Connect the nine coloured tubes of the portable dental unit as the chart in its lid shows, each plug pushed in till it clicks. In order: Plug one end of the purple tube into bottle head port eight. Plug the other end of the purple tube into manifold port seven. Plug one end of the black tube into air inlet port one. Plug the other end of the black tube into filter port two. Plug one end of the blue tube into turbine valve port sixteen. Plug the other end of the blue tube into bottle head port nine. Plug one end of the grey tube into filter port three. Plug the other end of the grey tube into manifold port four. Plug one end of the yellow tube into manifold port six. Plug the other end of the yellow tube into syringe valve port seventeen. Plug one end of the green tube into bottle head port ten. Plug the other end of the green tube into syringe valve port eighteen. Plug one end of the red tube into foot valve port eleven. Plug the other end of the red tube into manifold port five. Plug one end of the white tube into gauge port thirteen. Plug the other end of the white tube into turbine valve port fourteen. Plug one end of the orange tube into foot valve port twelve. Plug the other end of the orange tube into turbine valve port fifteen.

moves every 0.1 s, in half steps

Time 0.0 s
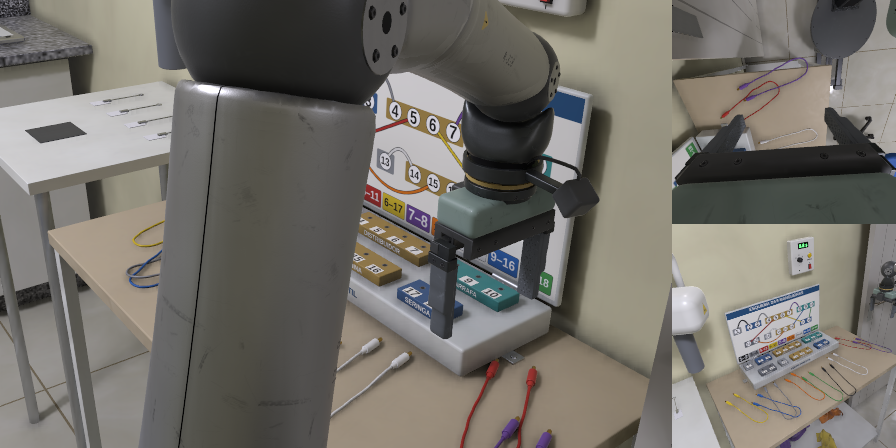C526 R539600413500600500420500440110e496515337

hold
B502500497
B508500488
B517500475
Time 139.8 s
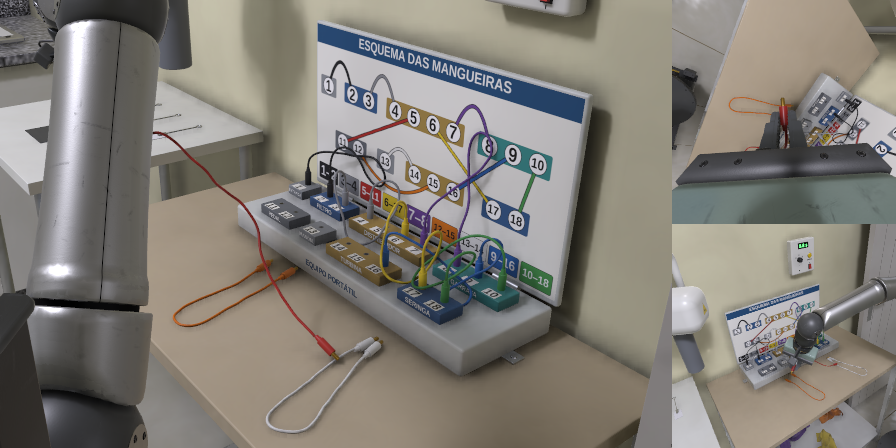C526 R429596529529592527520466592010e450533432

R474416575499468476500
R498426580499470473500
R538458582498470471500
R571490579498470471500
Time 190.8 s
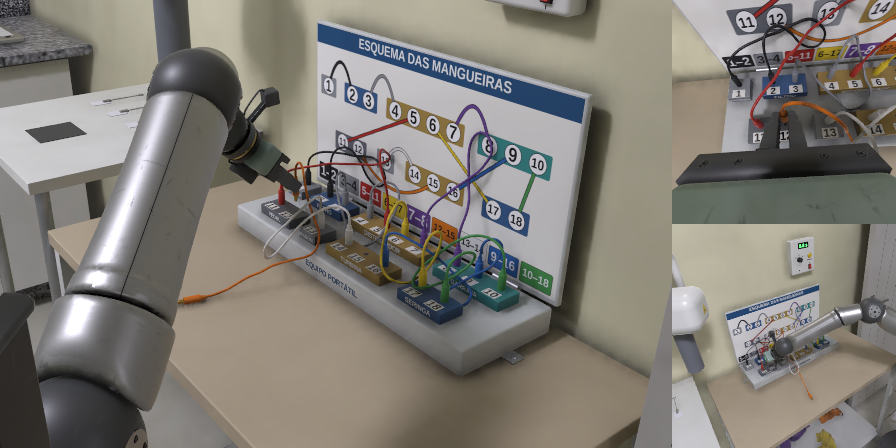C526 R485631562557571543560500420010e465559453

hold
hold
hold
hold
R500512500502500499500
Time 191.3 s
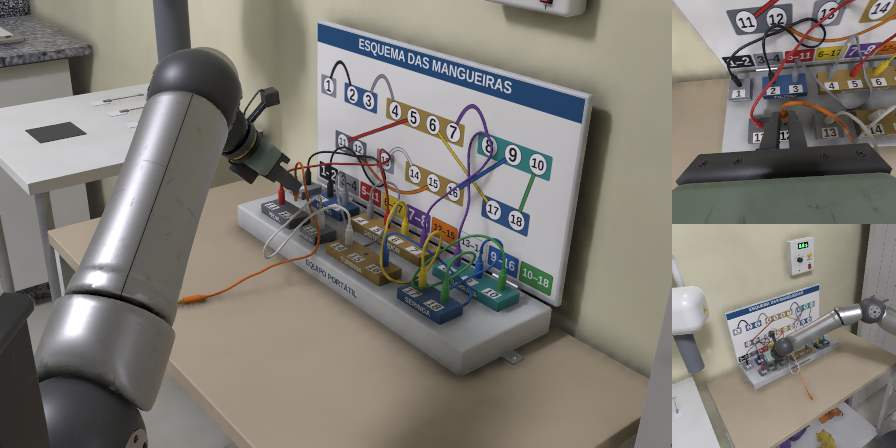C526 R485631562557571543560500420010e465559453

R500522500e504510505
R500524500
R502520499
R500516500
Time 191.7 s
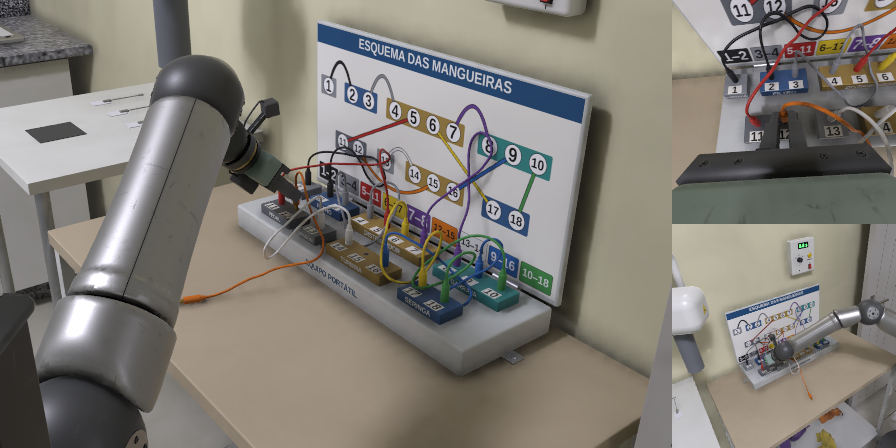C526 R486635562557570543560500420010e465561454

R500514500
R500514500
R500518500
R500520500
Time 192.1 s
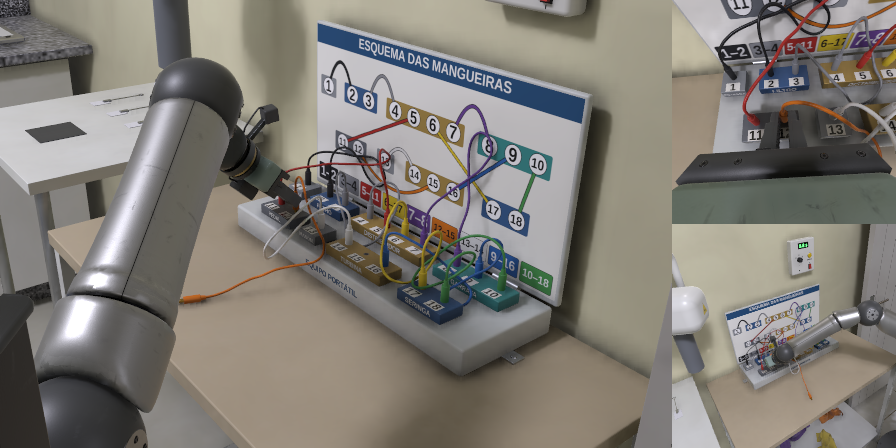C526 R485638562557570544560500420010e465562454

R500522500
R500526500
R500528500
R500524500
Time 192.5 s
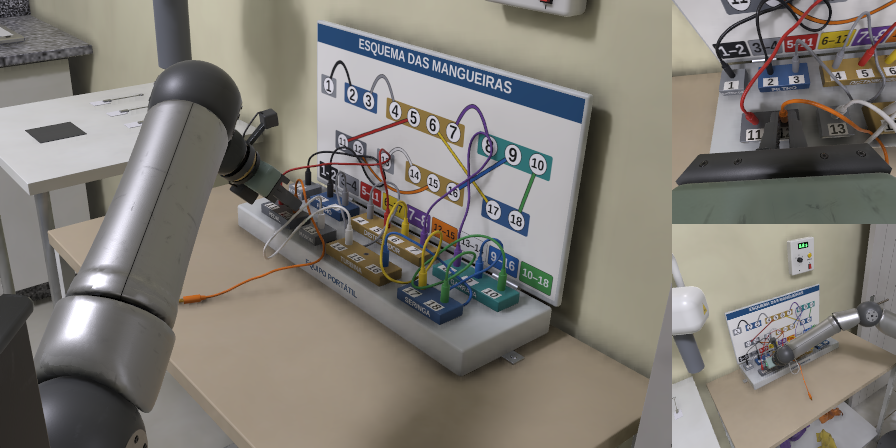C526 R485639562558569544560500420010e464562455

R500520500
R500512500
R500504500
R500502500
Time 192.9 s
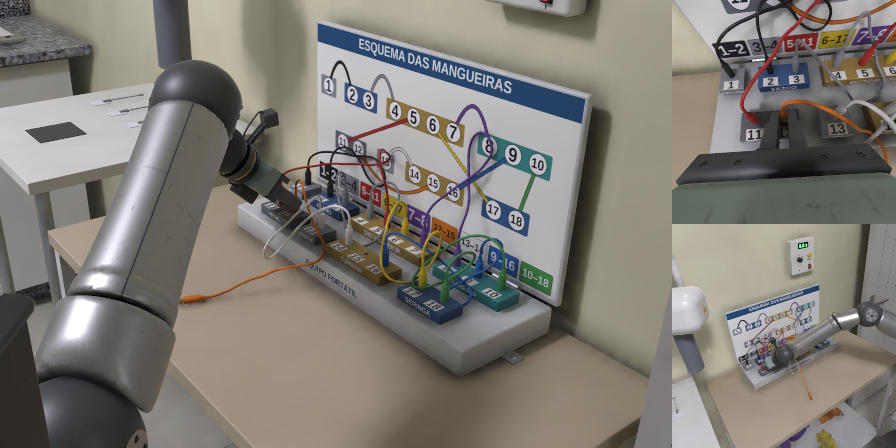C526 R485639562557570543560500420010e464562455

hold
hold
R500502500500500500514
hold
hold
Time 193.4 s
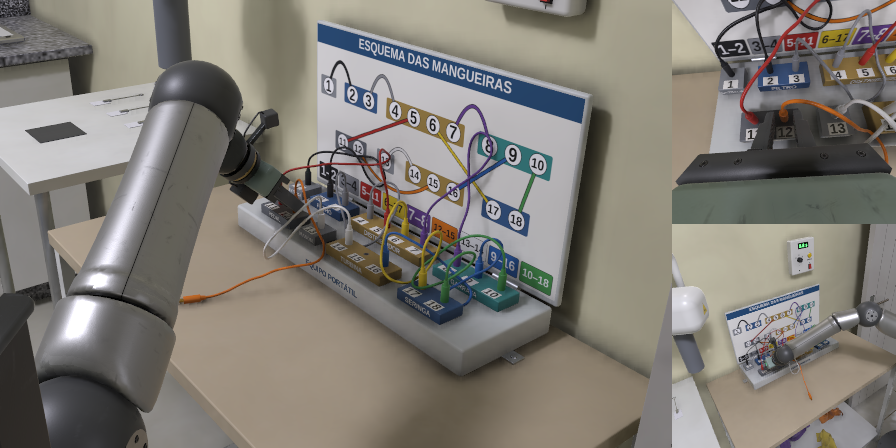C526 R485640562557570543560500420024e464562455

hold
R498492497500500500504
R491480492
R483466485
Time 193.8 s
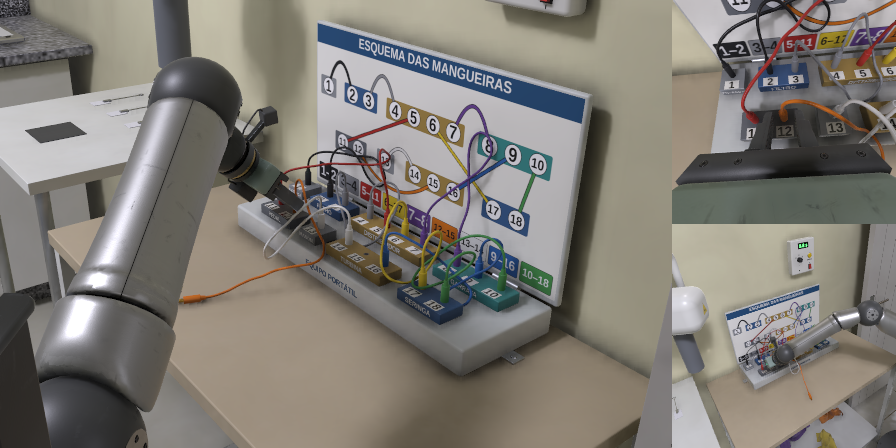C526 R485637561557570543560500420028e464561454

R476456478498500501500
R468454464495502516500
R459458446489506541500
R452470428480510563500e569462455
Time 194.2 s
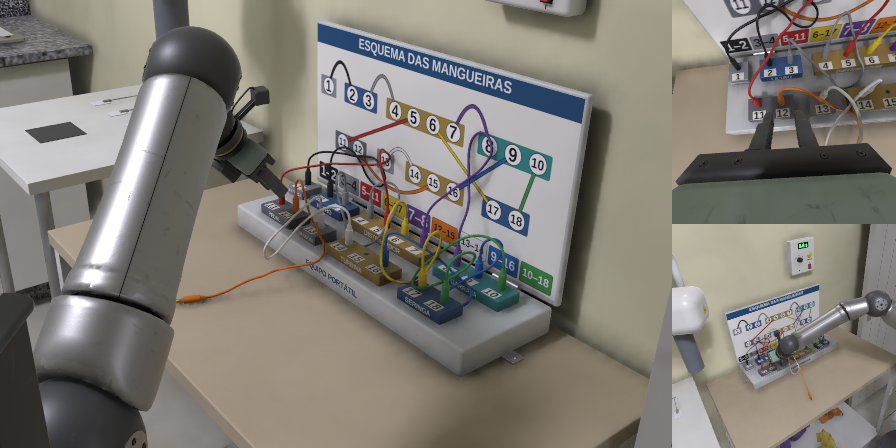C526 R477628553547579539558506419028e467550447

R445488416473512576500
R443502410467516581500
R440510405461518583500
R444518407458516580500
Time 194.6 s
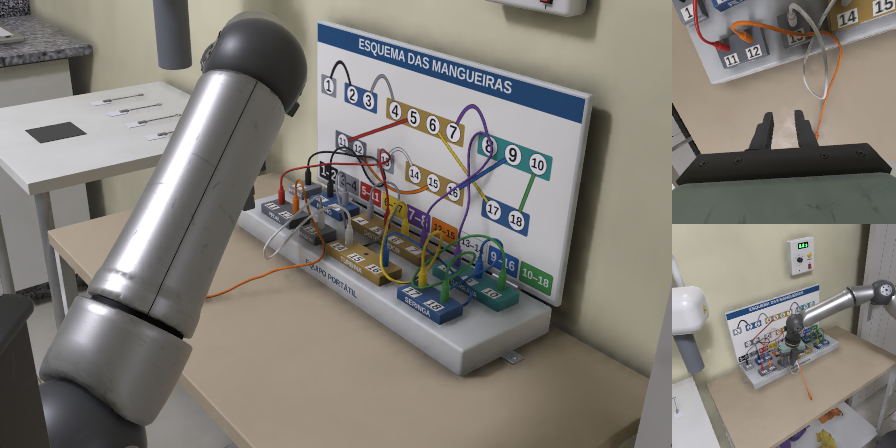C526 R465627534496599515541515410028e485549438

R447524412457516576500
R452528424459514564500
R461534439463510551500
R471538456474506535500
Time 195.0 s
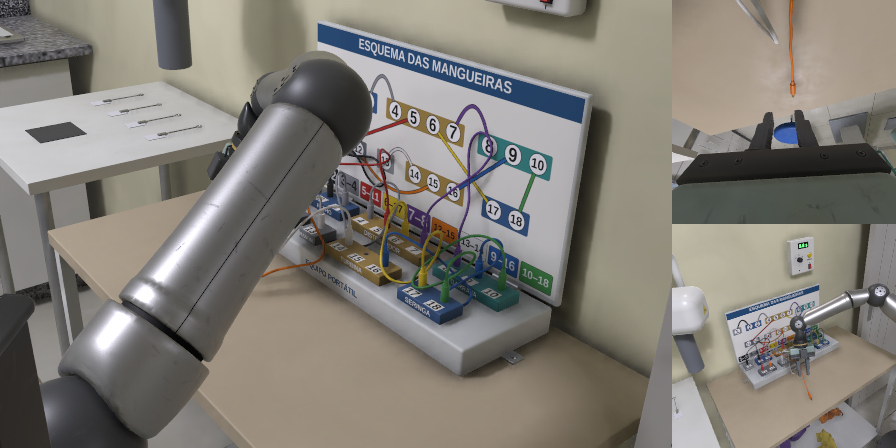C526 R454633517452587490527504404028e500559437

R481540475488502517500
R487530487495500506500
hold
hold
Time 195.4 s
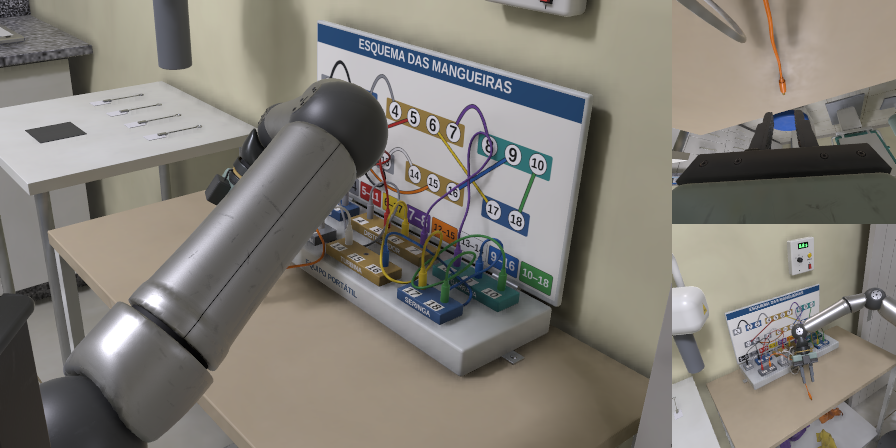C526 R451639513444582485526500403028e503563438

hold
hold
R497512500500500500495
R493526498e506516505
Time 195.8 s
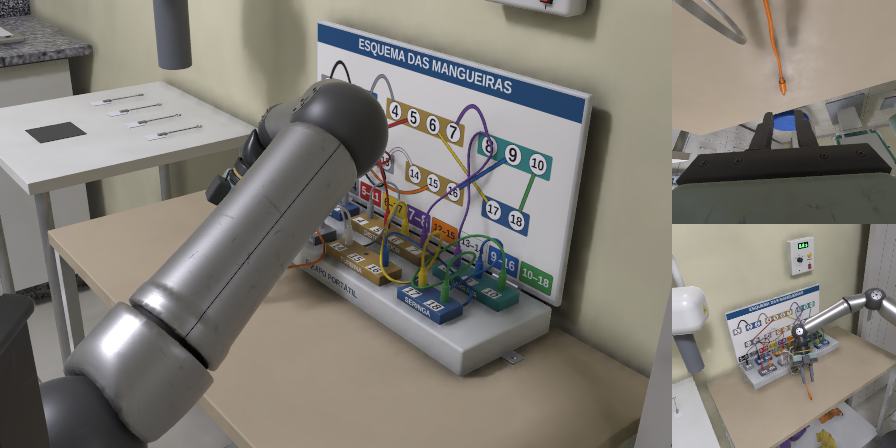C526 R451640513444582485526500403027e503563438

R489540499500498500500
R488548497
R488552497500498500500
R492552496
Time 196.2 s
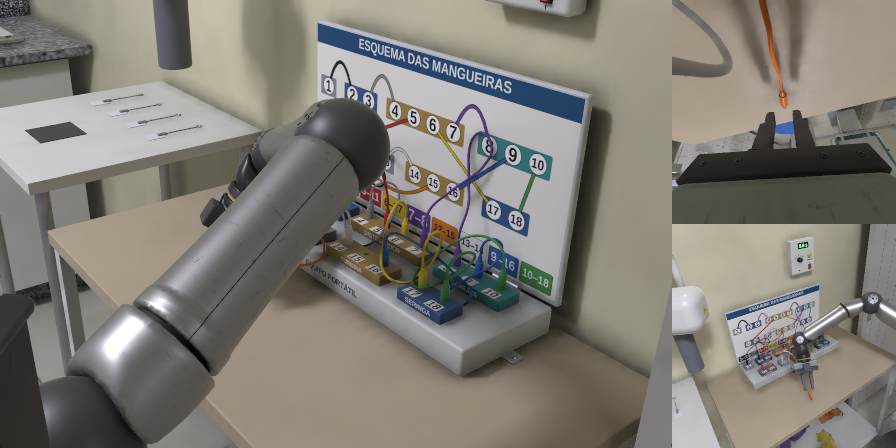C526 R449650513445582484527500404023e503569441

R494542499
R497528500
R500514500
hold
